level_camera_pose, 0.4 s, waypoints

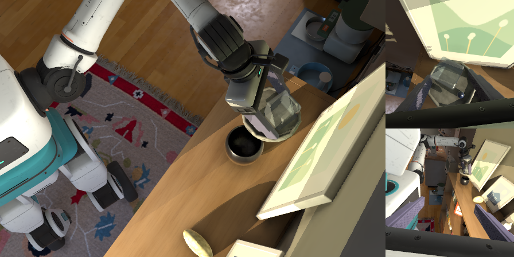R -424 670 62, 70 43 57, 65 -5 -76, 128. L 147 812 350, 48 87 -15, -30 0 -95, 92. Camera 2017, -4 93 36, 100 4 0
R394668266570543557565495424128 L537703337548587485470500405092

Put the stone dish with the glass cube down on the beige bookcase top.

L523703320538587468437499422097
